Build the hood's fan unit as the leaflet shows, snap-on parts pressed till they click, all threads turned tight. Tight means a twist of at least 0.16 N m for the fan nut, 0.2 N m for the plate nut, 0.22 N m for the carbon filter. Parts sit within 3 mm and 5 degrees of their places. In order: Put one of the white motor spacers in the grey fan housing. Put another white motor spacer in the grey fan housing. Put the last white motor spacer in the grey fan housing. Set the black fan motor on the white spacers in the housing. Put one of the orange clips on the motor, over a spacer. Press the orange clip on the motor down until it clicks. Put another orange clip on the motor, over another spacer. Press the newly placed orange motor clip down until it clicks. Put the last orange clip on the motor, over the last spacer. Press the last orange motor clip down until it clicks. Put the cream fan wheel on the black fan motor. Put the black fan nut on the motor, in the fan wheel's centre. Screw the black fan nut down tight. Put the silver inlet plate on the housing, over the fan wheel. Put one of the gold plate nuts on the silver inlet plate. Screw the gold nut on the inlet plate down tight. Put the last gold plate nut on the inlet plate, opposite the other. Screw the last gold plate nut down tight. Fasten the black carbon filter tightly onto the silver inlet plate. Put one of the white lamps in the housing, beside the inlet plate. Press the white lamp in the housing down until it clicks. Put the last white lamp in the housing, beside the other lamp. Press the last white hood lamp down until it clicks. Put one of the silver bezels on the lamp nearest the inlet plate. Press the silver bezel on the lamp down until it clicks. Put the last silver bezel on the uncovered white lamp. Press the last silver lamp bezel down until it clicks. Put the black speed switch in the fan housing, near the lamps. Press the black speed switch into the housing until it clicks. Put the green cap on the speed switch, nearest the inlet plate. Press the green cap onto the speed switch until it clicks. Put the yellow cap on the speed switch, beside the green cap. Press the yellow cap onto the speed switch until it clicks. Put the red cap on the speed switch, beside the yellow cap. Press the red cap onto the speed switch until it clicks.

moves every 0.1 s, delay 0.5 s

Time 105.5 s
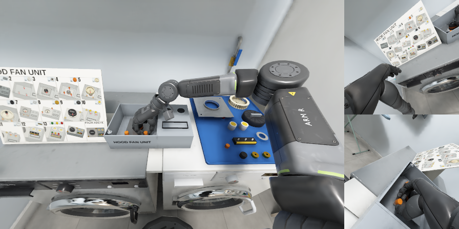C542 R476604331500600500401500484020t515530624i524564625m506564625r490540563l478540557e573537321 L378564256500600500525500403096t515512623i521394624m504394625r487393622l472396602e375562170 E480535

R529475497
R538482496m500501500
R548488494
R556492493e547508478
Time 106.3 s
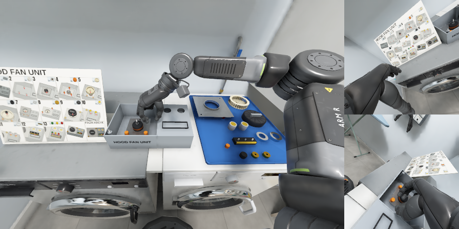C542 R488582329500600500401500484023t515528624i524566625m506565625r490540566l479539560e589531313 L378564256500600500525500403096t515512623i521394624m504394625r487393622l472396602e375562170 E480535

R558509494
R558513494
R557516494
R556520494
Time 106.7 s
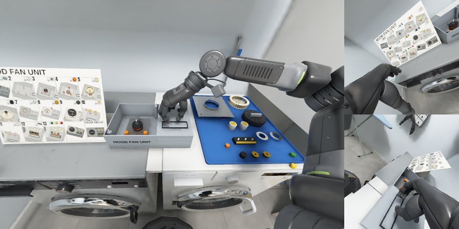C542 R510580326499600500401499484024t515527624i524566625m506566625r490540566l479539560e607537302 L378564256500600500525500403096t515512623i521394624m504394625r487393622l472396602e375561170 E480535

R555522494
R554524494
R551523495500499499500
R545520496
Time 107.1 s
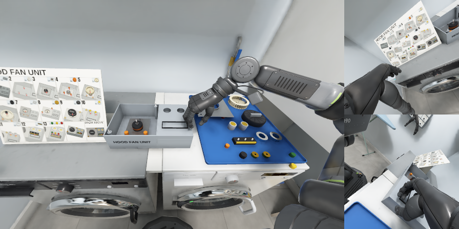C542 R535585324499600500401499484024t515527624i524566625m506566625r490540566l479539560e622549288 L378564256500600500525500403096t515512623i521394624m504394625r487393622l472396602e375562170 E480535

R534515497e506517477
R522512498e504513485
R511510500
R504508500
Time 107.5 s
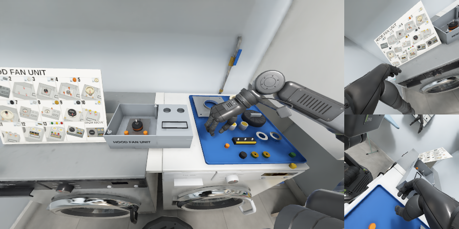C542 R553593321499600500401499484024t515527624i524566625m506566625r490540566l479539560e630560273 L378564256500600500525500403096t515512623i521394624m504394625r487393622l472396602e375562170 E480535

R501505501
R500503501
hold
hold
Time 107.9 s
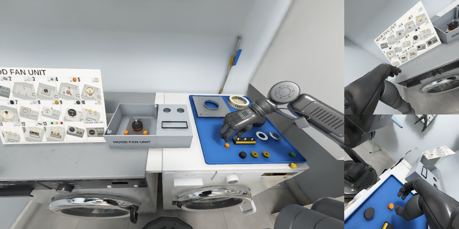C542 R566599320499600500401499483024t515527624i524566625m506566625r490540566l479539560e632565266 L378564256500600500525500403096t515512623i521394624m504394625r487393622l472396602e375562170 E480535

hold
hold
hold
R499500501
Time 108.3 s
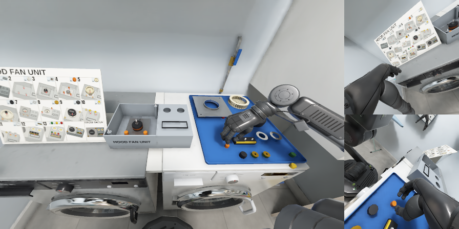C542 R566601320500600500401500483024t515527624i524566625m506566625r490540566l479539560e632565265 L378564256500600500525500403096t515512623i521394624m504394625r487393622l472396602e375562170 E480535

R498500501
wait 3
R500505500
R500511500
R500517500
R500518500
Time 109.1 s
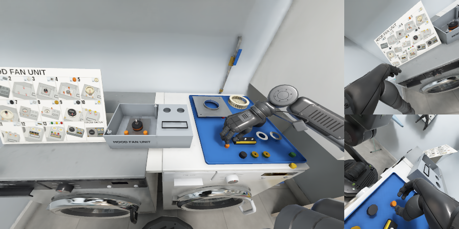C542 R566601320500600500401500483024t515527624i524566625m506566625r490540566l479539560e632565266 L378564256500600500525500403096t515512623i521394624m504394625r487393622l472396602e375562170 E480535

R500515500
R500511500t500502500i500497500m500498500
R500506501t500504500i500495500m500495500
R500504501i500495500
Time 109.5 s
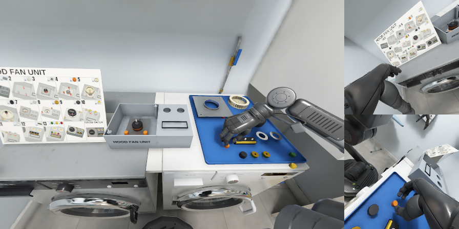C542 R566606320500600500401500483024t515527624i524566625m506566625r490540566l479539560e632565265 L378564256500600500525500403096t515512623i521394624m504394625r487393622l472396602e375562170 E480535

Rt500503500i500495500m500495500
Rt500503500i500495500m500495500
Ri500495500m500495500
Rt500501500i499499500m500499500
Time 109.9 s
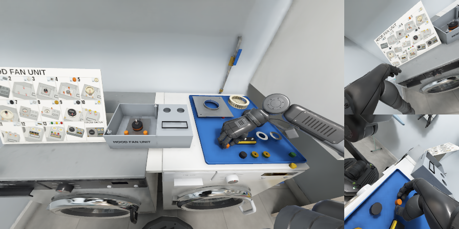C542 R566610320500600500401500483019t515529624i524563625m506563625r490540566l479539560e632565265 L378564256500600500525500403096t515512623i521394624m504394625r487393622l472396602e375562170 E480535

Rt501506499i499498499m500499499r500501499l500501499
Rt501508498m500498498r500500497l501500497
Rt501509498i499495499m500496499l501500497
Rm500496499r500500497l500500497
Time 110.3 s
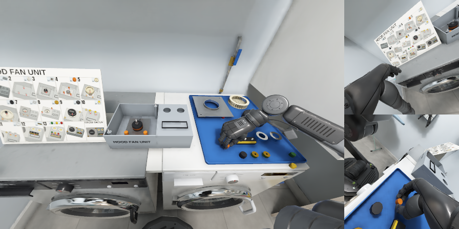C542 R566610320500600500401500483013t515531624i524558626m506558626r490540566l479539560e632565264 L378564256500600500525500403096t515512623i521394624m504394625r487393622l472396602e375562170 E480535

Rt500507498i499495498r500500497l500500498
R499496500r500500497l500500498
R498490501l500501498
R494484502r499501498l500501498
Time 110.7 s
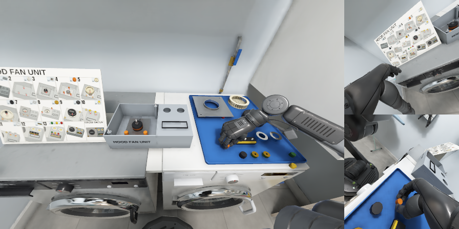C542 R566610320500600500401500483011t515533624i524558626m507558626r491540563l479539557e632565264 L378564256500600500525500403096t515512623i521394624m504394625r487393622l472396602e375562170 E480535

R487482505500499500500
R475480509500497500500
R463476513500496500500r500501499l500501499
R455473515499495500500
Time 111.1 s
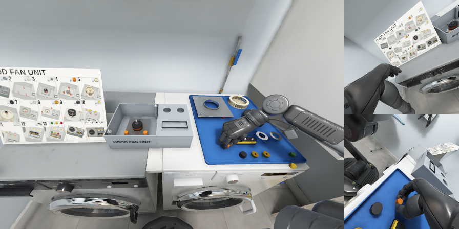C542 R566609320500600500401500483011t515532624i524558625m507558626r491540560l479539554e632565265 L378564256500600500525500403096t515512623i521394624m504394625r487393622l472396602e375562170 E480535

R450470516499495500500
R448469517500495500500r500502499e470464546
R447468517500494500500
R447471518500494500500
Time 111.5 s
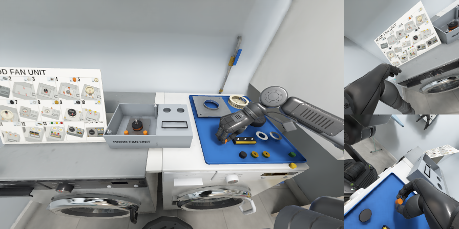C542 R557601323500600500402500480011t515532624i524558625m507558626r490541558l478541553e630560273 L378564256500600500525500403096t515512623i521394624m504394625r487393622l472396602e374562170 E480535

R446475518500494501500
R444481519500494501500e453473538
R442485519501494501500e449477536
R441492519501494500500e445482534
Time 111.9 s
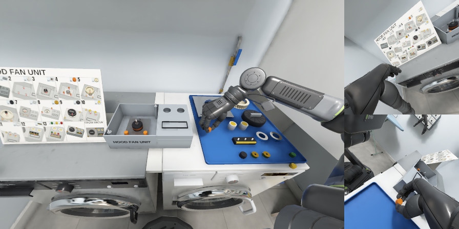C542 R538589329501600500404500473011t515532624i524558625m507558626r490543557l478541552e619547291 L378564256500600500525500403096t515512623i521394624m504394625r487393622l472396602e375562170 E480535

R441498519500494500500e444490531
R441503519500493500500e440493528
R442509519500494501500
R443514519501494501500
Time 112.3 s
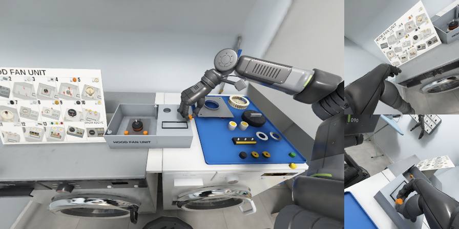C542 R516581336500600499406500465011t515532624i524558625m507558626r490543557l478541552e602536306 L378564256500600500525500403096t515512623i521394624m504394625r487393622l472396602e375562170 E480535

R444516519501494501500
R447517518501494500500e437514513
R453516515501495501500e443518509
R463517512501496501500e452520506
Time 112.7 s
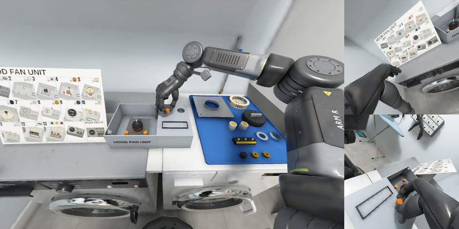C542 R493582344501600499410500457011t515532624i524558625m507558626r490543557l478541552e579533317 L378564256500600500525500403096t515512623i521394624m504394625r487393622l472396602e375561170 E480535

R474520509501497501500
R485522506
R493522503t501507498i500497499m499496498
R499519501500500500500
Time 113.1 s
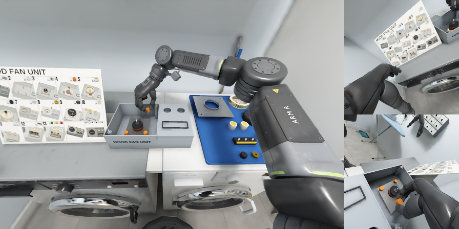C542 R472589350501600499413500450011t515532624i524558625m507558626r490543557l478541552e555539323 L378564256500600500525500403096t515512623i521394624m504394625r487393622l472396602e375561170 E480535

R501515500
R501509500
R501505499
R501502499
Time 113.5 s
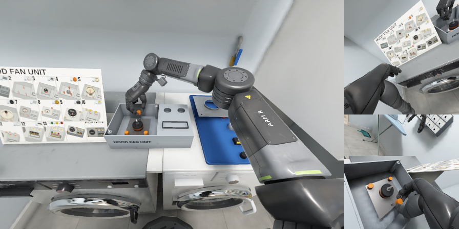C542 R464597353500600500415500448011t515532624i524558625m506558625r490543557l478541552e545546324 L378564256500600500525500403096t515512623i521394624m504394625r487393622l472396602e375561170 E480535

hold
hold
hold
hold
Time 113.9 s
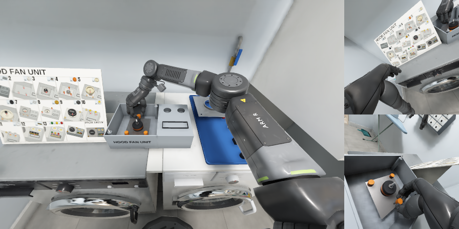C542 R464602353501600499415500447010t515533624i524558625m506557625r490543557l478541552e544549324 L378564256500600500525500403096t515512623i521394624m504394625r487393622l472396602e375561170 E480535

hold
hold
R502499499
R503498499
R503498499
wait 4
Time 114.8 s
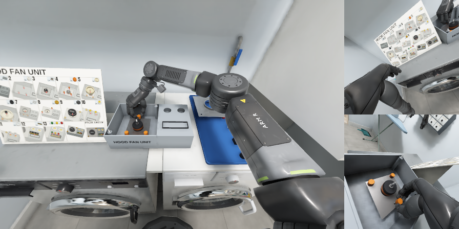C542 R464602353501600499415500447010t515533624i524558625m506557625r490543557l478541552e545549325 L378564256500600500525500403096t515512623i521394624m504394625r487393622l472396602e375561170 E480535

hold
hold
Rt499507498i499496499
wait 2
R502500500
R503501500
R503503500
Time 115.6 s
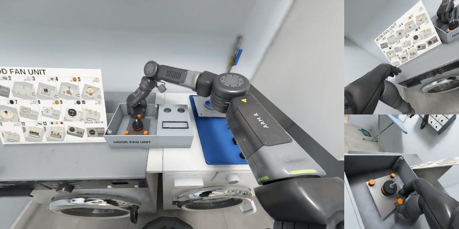C542 R464602353501600499415500447010t515533624i524558625m506557625r490543557l478541552e545549325 L378564256500600500525500403096t515512623i521394624m504394625r487393622l472396602e375561170 E480535

R502504499
hold
R501501499
hold
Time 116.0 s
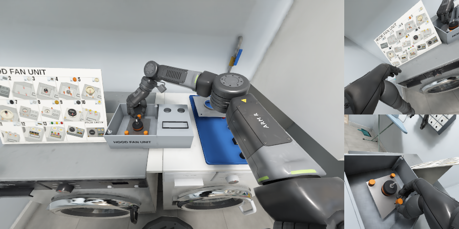C542 R465602353501600499415500447010t515533624i524558625m506558625r490543557l478541552e545549325 L378564256500600500525500403096t515512623i521394624m504394625r487393622l472396602e375561170 E480535

hold
R501499499
R501497499
R500497499
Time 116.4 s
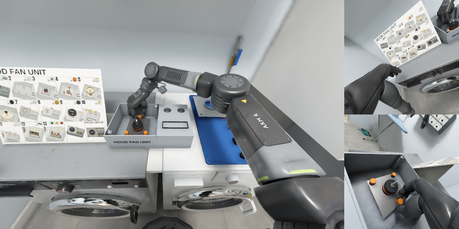C542 R465603353500600500415500447010t514533624i524557625m506557625r490543557l478541552e545549325 L378564256500600500525500403096t515512623i521394624m504394625r487393622l472396602e375561170 E480535

R500498499
R500501499
R501503500
R501503500
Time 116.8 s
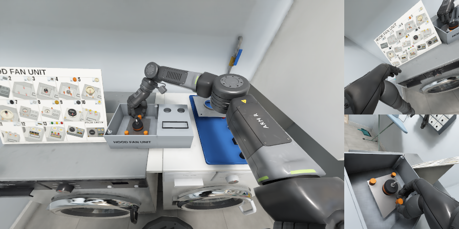C542 R465603353500600500415500447010t514533624i524557625m506557625r490543557l478541552e545549325 L378564256500600500525500403096t515512623i521394624m504394625r487393622l472396602e375561170 E480535

hold
hold
hold
R501502499t501512497i498495499m500495498
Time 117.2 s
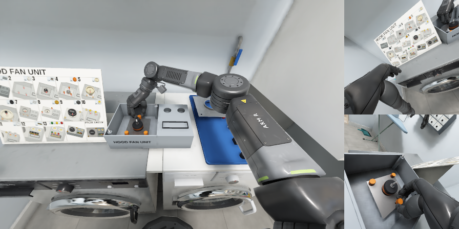C542 R465603353501600499415500447010t514533624i524557625m506557625r490543557l478541552e545550325 L378564256500600500525500403096t515512623i521394624m504394625r487393622l472396602e375561170 E480535

R501505499t501511497
Rt500503499i500498499m500498499
Rt500499500i501500499m500501500
Rt500498500i501501500m500502500
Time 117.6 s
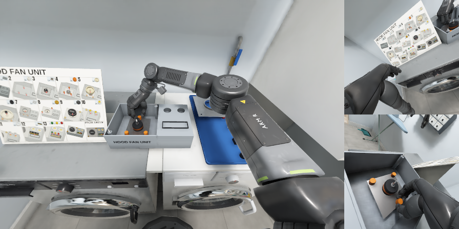C542 R464604353501600499415500447010t514533624i524557625m506558625r490543557l478541552e545550325 L378564256500600500525500403096t515512623i521394624m504394625r487393622l472396602e375561170 E480535

Rt500498500i500502500m500502500
Rt500498500i500503500m500503500
Rt500498500
Rt500499500i500504500m500503500r500500502l500500502
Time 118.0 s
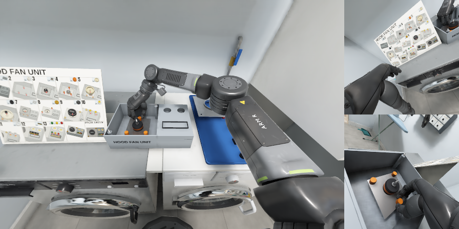C542 R464605353500600499415500447011t515532624i524557626m506558625r490543557l478541552e545551325 L378564256500600500525500403096t515512623i521394624m504394625r487393622l472396602e375561170 E480535

Rt500501500i499503500m500503500r500498504l500500503
R501493500r500500504l501498505
R501488500t500503500i499497500m501497500r500498507l501498506e498492499
R500487499t500505500i500495500m501495500e498491499
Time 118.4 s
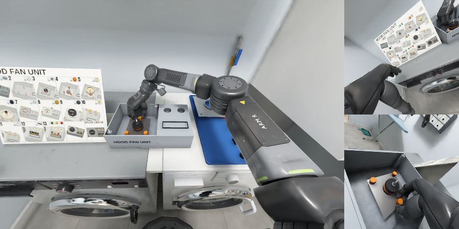C542 R464605353501600499415500447016t515530624i525560625m506561625r490543557l478541552e545551325 L378564256500600500525500403096t515512623i521394624m504394625r487393622l472396602e375561170 E480535

R500491498i500495500m500495500l500500502e498494499
Rt500504500i500495500m500495500
R500497500t500504500i500495500m500495500
Rt500504500i500495500m500495500
